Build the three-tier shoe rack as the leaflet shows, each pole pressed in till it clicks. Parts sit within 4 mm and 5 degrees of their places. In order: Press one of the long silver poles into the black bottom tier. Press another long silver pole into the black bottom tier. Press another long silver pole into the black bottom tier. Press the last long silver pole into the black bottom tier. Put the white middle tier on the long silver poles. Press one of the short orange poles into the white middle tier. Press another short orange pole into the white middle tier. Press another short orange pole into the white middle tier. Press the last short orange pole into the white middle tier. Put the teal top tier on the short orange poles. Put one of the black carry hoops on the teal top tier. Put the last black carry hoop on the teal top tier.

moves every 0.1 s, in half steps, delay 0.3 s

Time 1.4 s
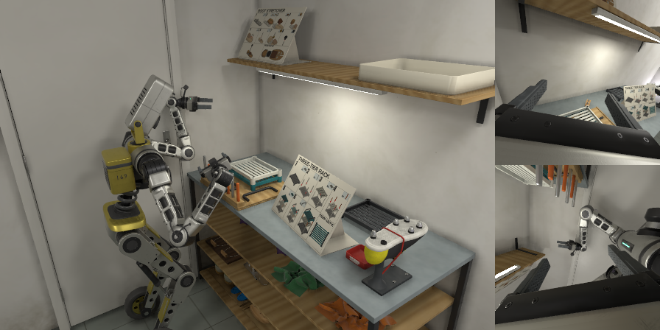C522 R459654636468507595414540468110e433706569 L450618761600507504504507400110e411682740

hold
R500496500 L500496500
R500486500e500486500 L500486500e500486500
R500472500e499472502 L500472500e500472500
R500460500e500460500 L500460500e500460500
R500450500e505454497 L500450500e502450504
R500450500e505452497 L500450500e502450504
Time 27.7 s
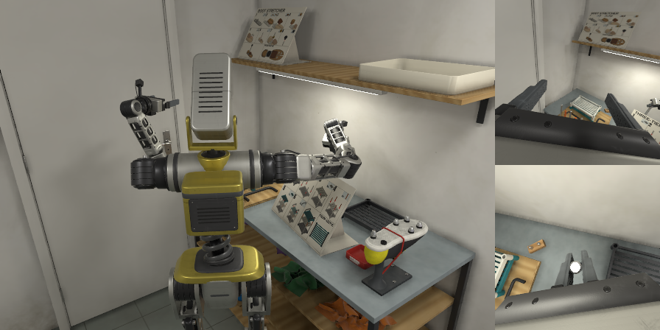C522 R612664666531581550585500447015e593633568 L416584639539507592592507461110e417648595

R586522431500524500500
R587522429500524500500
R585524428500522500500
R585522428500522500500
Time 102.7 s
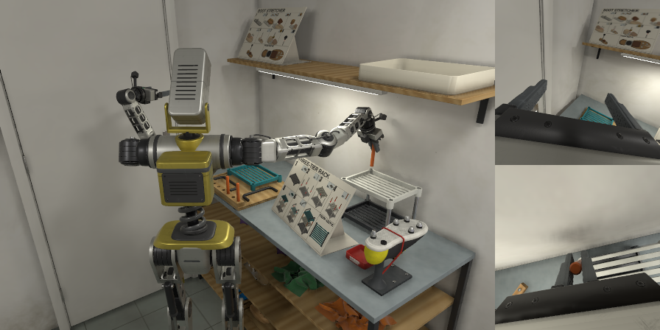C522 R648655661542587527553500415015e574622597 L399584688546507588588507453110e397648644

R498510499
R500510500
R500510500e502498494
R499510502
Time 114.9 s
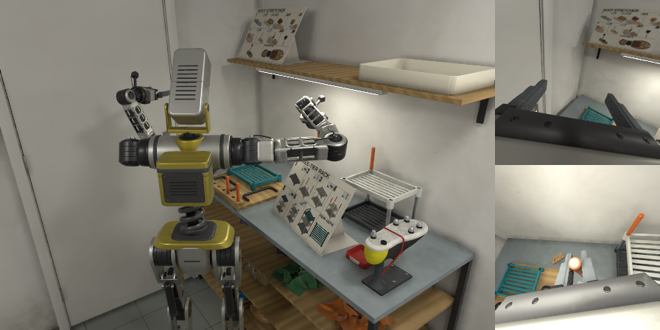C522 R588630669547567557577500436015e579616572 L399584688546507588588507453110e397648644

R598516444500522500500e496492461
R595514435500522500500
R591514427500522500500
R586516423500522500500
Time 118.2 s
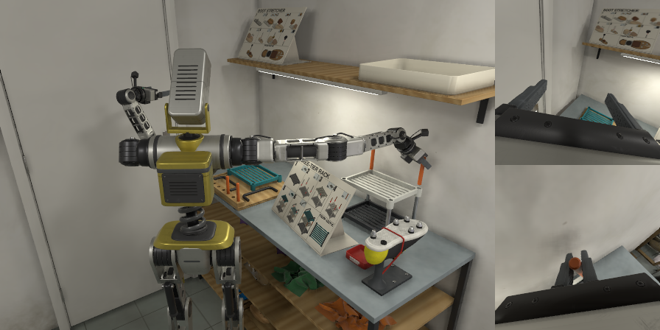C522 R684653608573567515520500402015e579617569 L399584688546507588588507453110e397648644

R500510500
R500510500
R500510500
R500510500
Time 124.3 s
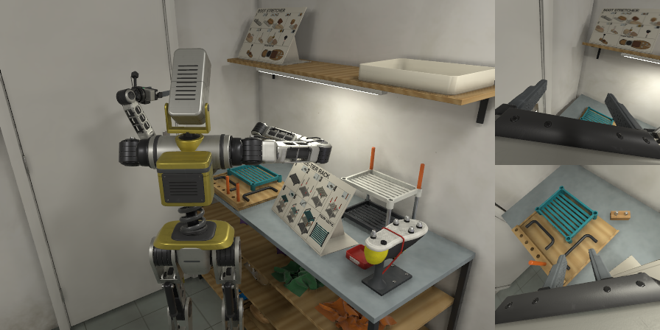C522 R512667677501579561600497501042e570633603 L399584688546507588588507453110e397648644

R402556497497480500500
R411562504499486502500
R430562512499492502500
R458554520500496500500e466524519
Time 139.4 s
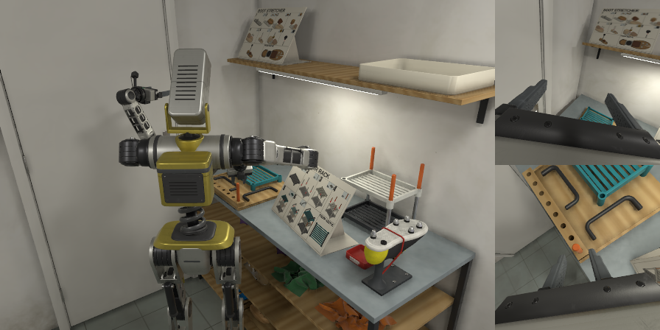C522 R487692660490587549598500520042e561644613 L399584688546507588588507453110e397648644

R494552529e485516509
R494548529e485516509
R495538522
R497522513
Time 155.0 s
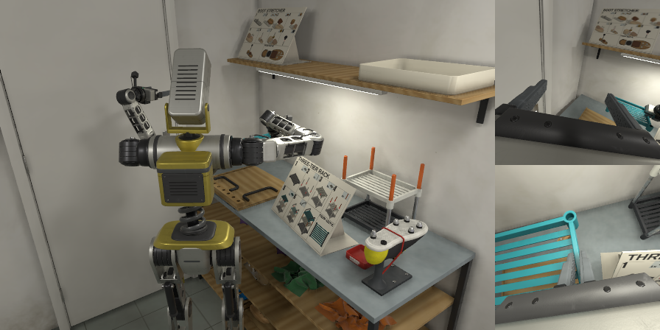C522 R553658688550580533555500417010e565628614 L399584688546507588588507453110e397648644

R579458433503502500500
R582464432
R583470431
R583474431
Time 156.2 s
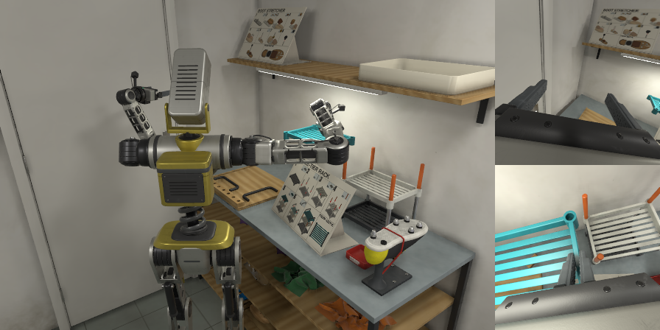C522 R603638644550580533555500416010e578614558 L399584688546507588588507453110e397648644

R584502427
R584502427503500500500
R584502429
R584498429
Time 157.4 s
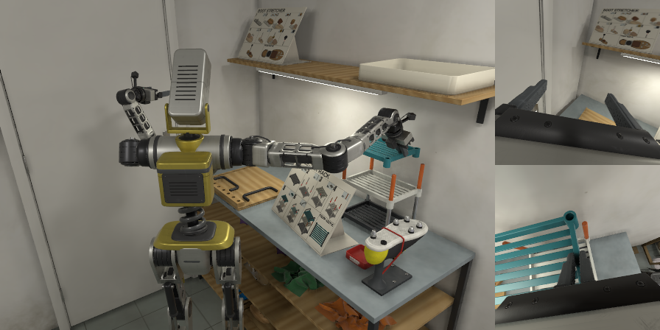C522 R657636599550580534555501416010e572614541 L399584688546507588588507453110e397648644

R500506500
R499504502
hold
hold
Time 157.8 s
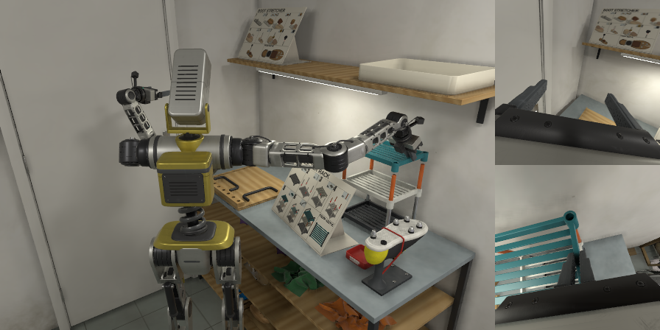C522 R662639596550580533554501416010e574615544 L399584688546507588588507453110e397648644

hold
R497500500
R497504500503500503500
R500508500
R500510500503498503500
R499510502
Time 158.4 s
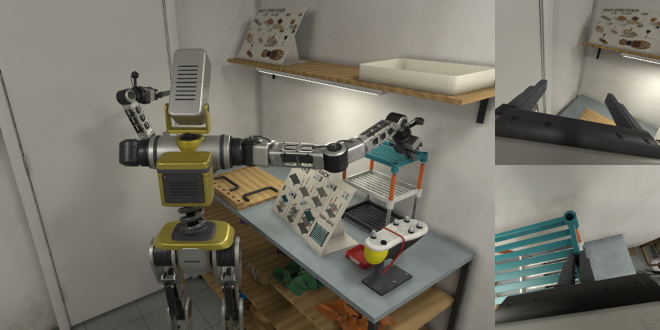C522 R662640596550580533555501416010e573615544 L399584688546507588588507453110e397648644

R497508500
R498508499
R500508500
R500510500
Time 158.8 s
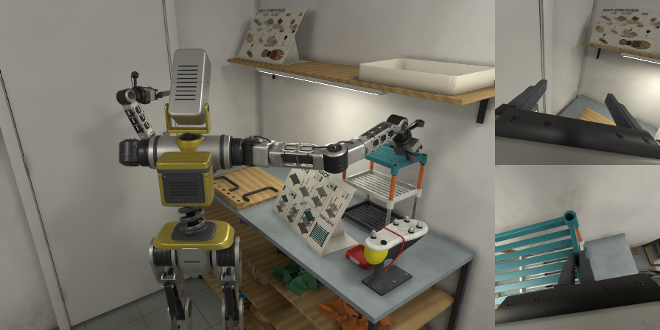C522 R662642596549580535555503417010e573616543 L399584688546507588588507453110e397648644

R500510500
R498508499
R498508499
R498510499500500500500
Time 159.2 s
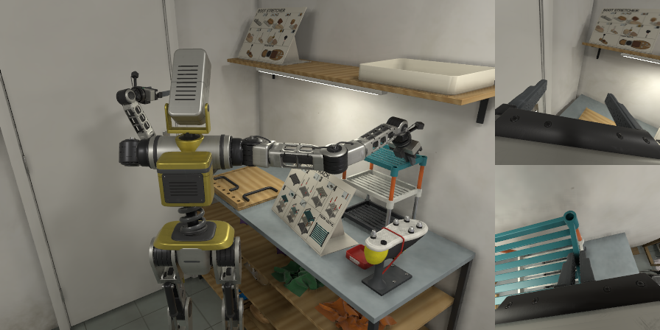C522 R662644596549580535555503417010e573616543 L399584688546507588588507453110e397648644

R500510500
hold
hold
hold
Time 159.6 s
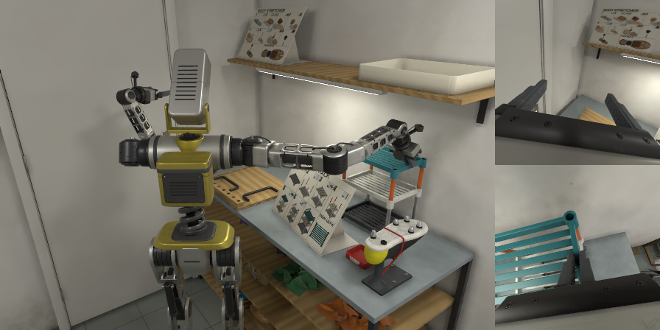C522 R662646596549580535555502417010e573617542 L399584688546507588588507453110e397648644

R499500502
hold
hold
hold
R500500500500500500526
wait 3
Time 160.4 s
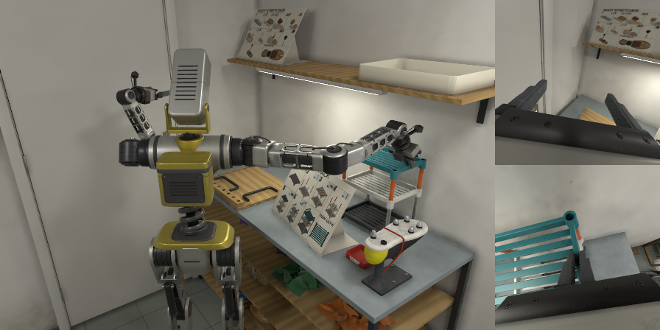C522 R662647596549580534555502417021e573617542 L399584688546507588588507453110e397648644

R494490495
R483472489
R465460489500498500490
R444460498500496500500
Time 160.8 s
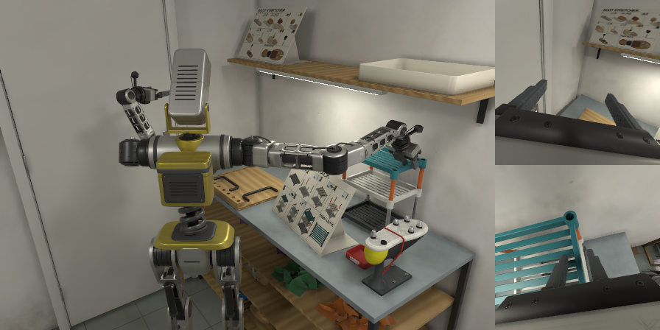C522 R661647596549580534555502417036e573617542 L399584688546507588588507453110e397648644

R426470517498488499500
R411484538497478497500
R407494550494470498500
R414500554494464498500
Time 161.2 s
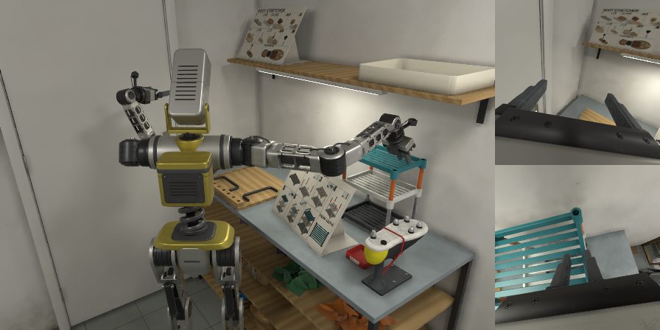C522 R652639595549580535557501418026e570615536 L399584688546507588588507453110e397648644

R424502551494460498500
R430504551493460496500e502510501
R431502552494462495500
R430500554495460496500
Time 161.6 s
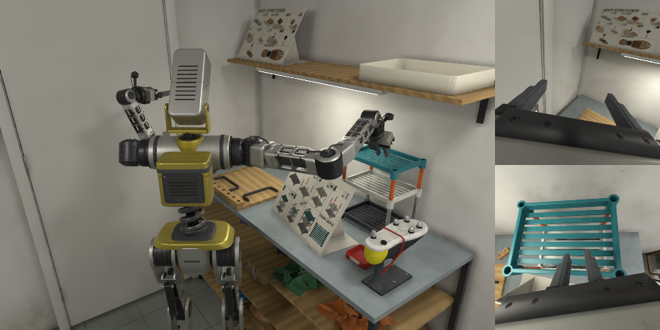C522 R634638605542580542574497433026e566615530 L399584688546507588588507453110e397648644

R431500552494460498500
R433502553493462496500
R433504553494462495500
R433504553495462496500
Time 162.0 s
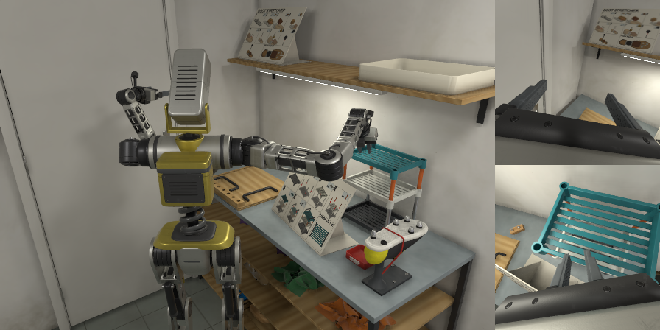C522 R617638618530581550591491460026e567616531 L399584688546507588588507453110e397648644

R434504552495462496500
R434506552493462496500
R432508551493462496500
R432508551495460496500e518504538
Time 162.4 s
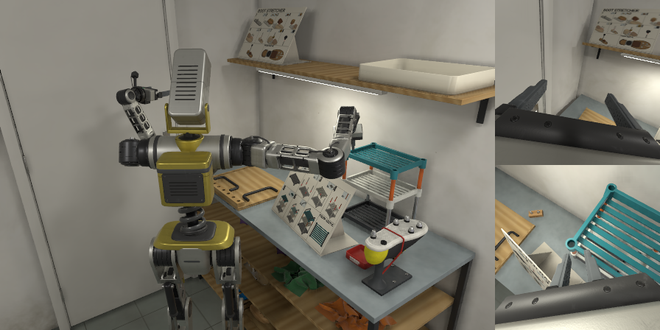C522 R603639629518583553598486488026e570616536 L399584688546507588588507453110e397648644

R432510548495460496500e518510541
R433512546494462495500e517506542
R433516546494462495500
R433518546494462495500
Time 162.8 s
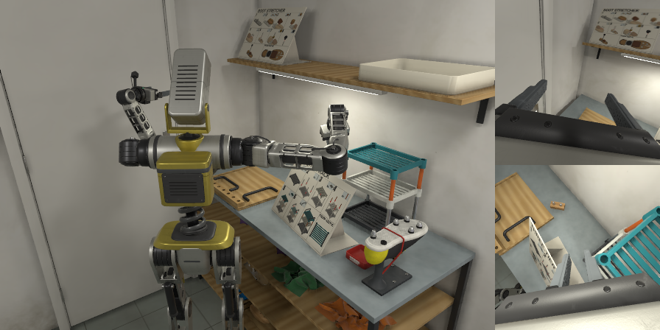C522 R591640639507585553598484513026e573616542 L399584688546507588588507453110e397648644

R433518546494462498500
R433518546494462498500
R433520546494462495500
R435520545494462495500
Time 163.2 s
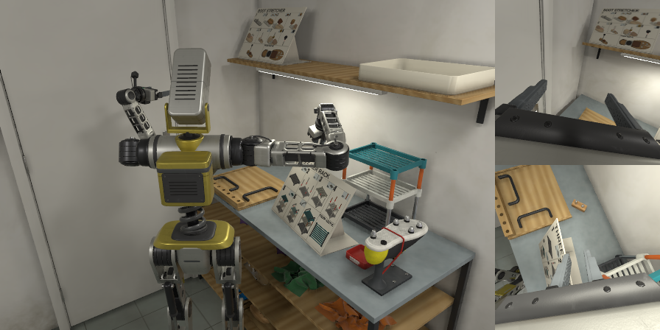C522 R576644649496587549589481541026e576617551 L399584688546507588588507453110e397648644

R436522546494462495500
R438524544495462496500
R436526543495462496500
R437528542494464495500
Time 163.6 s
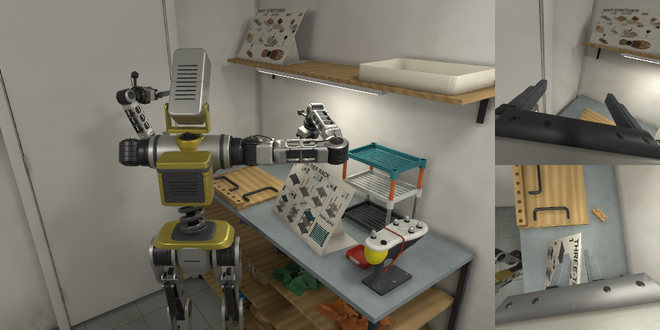C522 R561649660485590541571481568026e579617568 L399584688546507588588507453110e397648644

R440534541494462495500
R442536543494462495500
R443540541494462495500
R445544538494462495500
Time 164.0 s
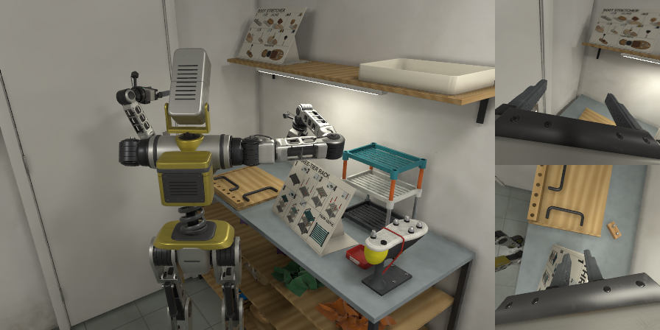C522 R549654668478592533552483584026e579618580 L399584688546507588588507453110e397648644

R448546538495464496500
R450548536495464496500
R452552533494462495500e469514563
R453554532494462495500e464510566
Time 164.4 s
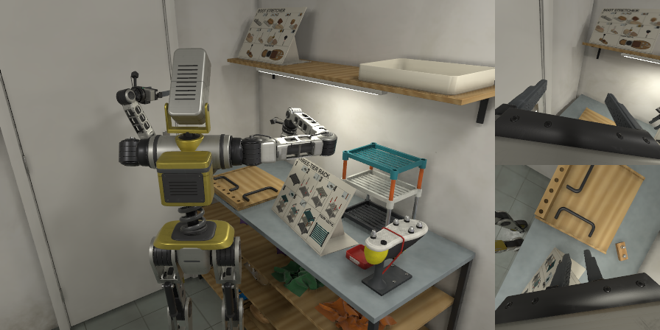C522 R537663677474594521525486596026e575621596 L399584688546507588588507453110e397648644

R455556533495462496500
R456558531495462496500
R457558530494462495500
R457558530494464495500
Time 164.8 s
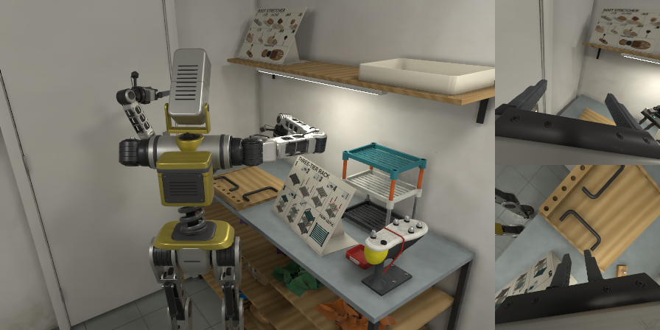C522 R527674684472596509497490599026e568624610 L399584688546507588588507453110e397648644

R456562531494464495500
R455568533495462496500
R455576530495466496500
R454584524495472496500
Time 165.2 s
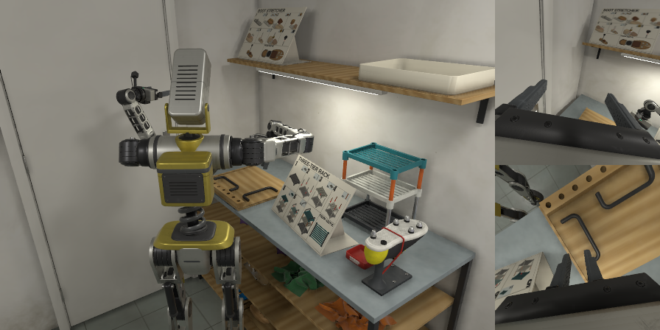C522 R517687690474597497470495595026e557629623 L399584688546507588588507453110e397648644

R460582517498480496500
R472570508501490498500
R486546501
R496522499
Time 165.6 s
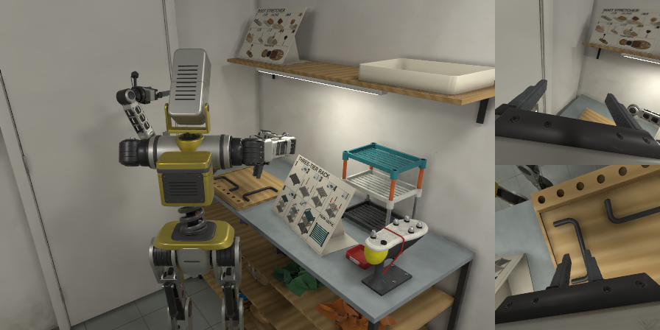C522 R508703696479597487448500585026e541636634 L399584688546507588588507454110e397648644

R499506502
hold
hold
hold
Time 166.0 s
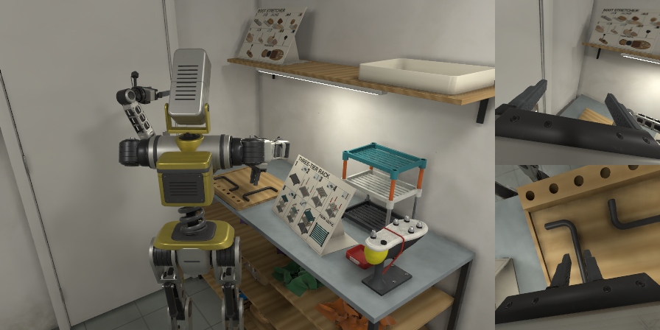C522 R505712697479597487446500584026e534641636 L399584688546507588588507453110e397648644

R497514497
R493530496
R489544494e483512504
R489548494e482514503
R493542496e482518500
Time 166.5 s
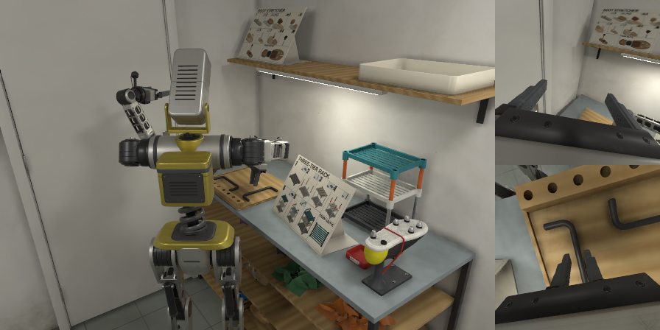C522 R504714696480597487446500584026e534642636 L399584688546507588588507453110e397648644

R494534495
R497518497
hold
hold
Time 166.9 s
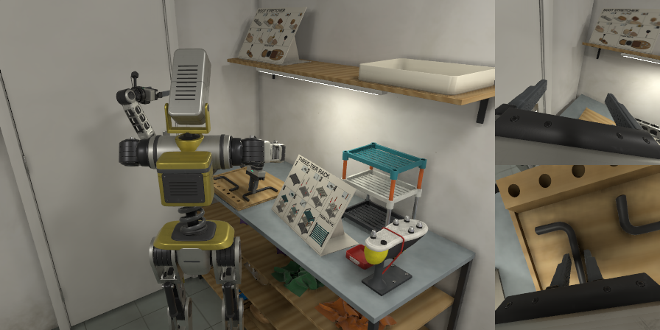C522 R502723695479597487446500584026e530645636 L399584688546507588588507453110e397648644

R500500500500500500474
hold
hold
hold
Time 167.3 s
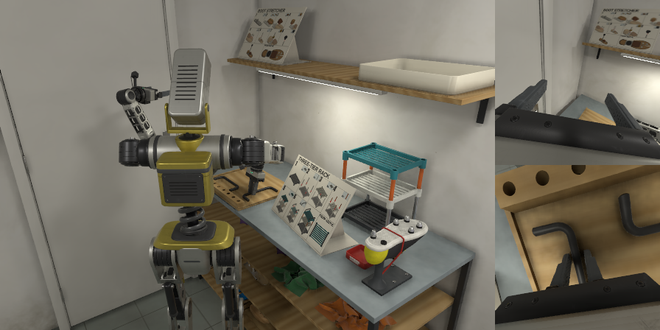C522 R502725695479597487446500584026e529646636 L399584688546507588588507453110e397648644

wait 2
R499476502
R501452506
R509426523507500501500
R521412538517502501500
R538406545521508499500
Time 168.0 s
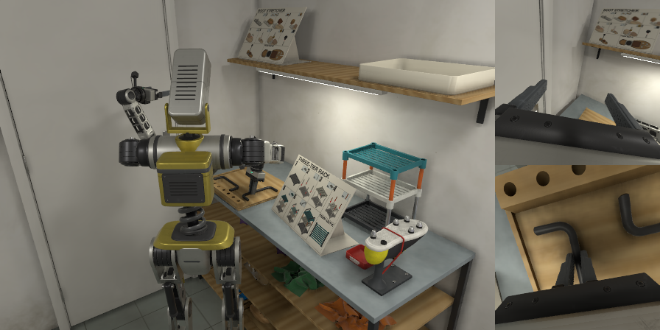C522 R502723695479597487446500584014e530646636 L399584688546507588588507453110e397648644

R555410543519514495500
R572418539518520491500
R581426533517524488500e544454482
R589430527517528488500
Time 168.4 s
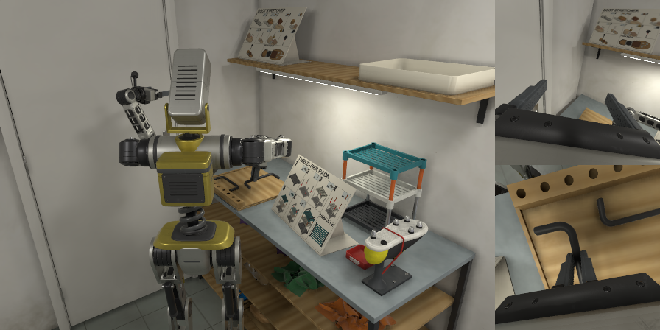C522 R508703703480598500449490585014e540636635 L399584688546507588588507453110e397648644

R593430522517530488500
R595432516517530488500
R595432511517530488500
R596434506517532488500
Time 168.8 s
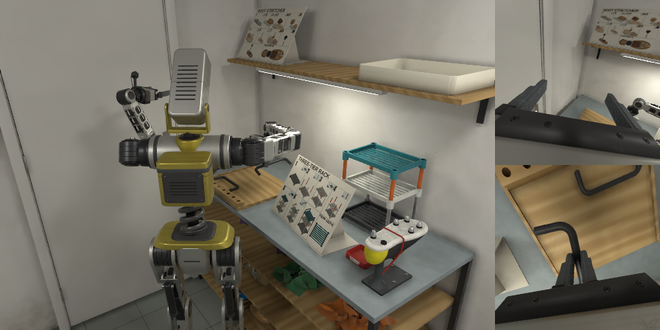C522 R523689709488598513462483591014e547629632 L399584688546507588588507453110e397648644

R597434502516534487500
R596436496515534489500e533468470
R594438492516534490500
R594442487516534490500
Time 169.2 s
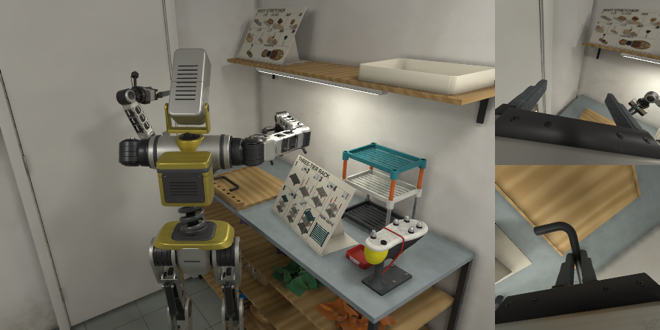C522 R546673712503596529485472595014e557622624 L399584688546507588588507453110e397648644

R592444483516534490500
R592446480515534489500
R591450474515534489500
R589452470513534490500
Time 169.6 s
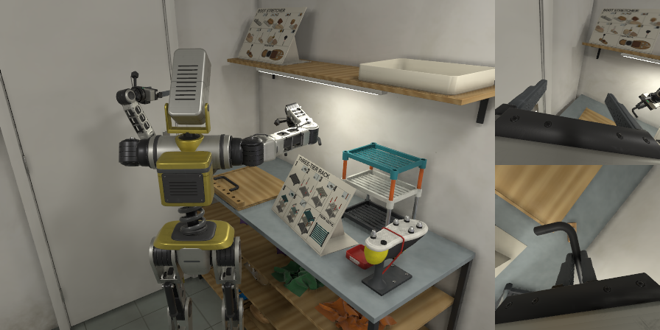C522 R564661710516592536503463593014e562617619 L399584688546507588588507453110e397648644

R588454466515536491500
R586456462515536491500
R584458458513534490500
R584460455513534490500e516488464
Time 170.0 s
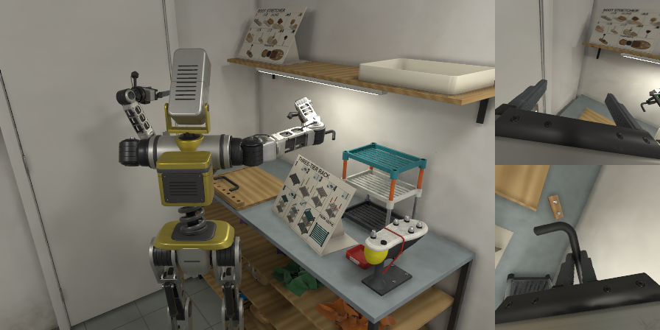C522 R583650704533586540523452585014e567615611 L399584688546507588588507453110e397648644

R582464451513536490500
R579466448513536490500
R576468446512536489500
R575468443512536489500
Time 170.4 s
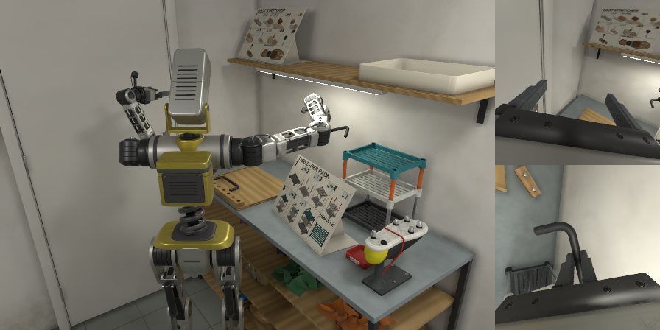C522 R602641695548579538540442571014e571613604 L399584688546507588588507453110e397648644

R574470439512536489500
R571474436512536489500
R569476435512536489500
R566478433512534489500
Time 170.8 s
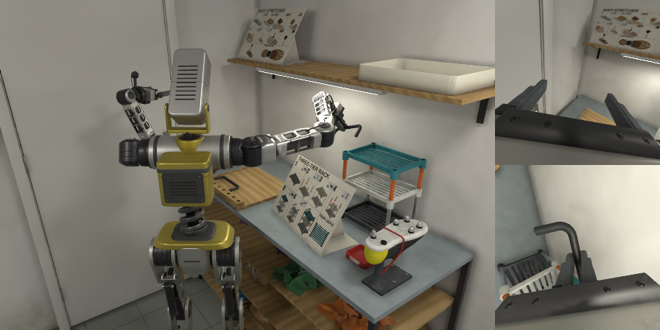C522 R620633682565571529553431550014e574613597 L399584688546507588588507453110e397648644

R564478428509534489500
R561480426509536486500
R558482426509536486500
R555484424509536486500
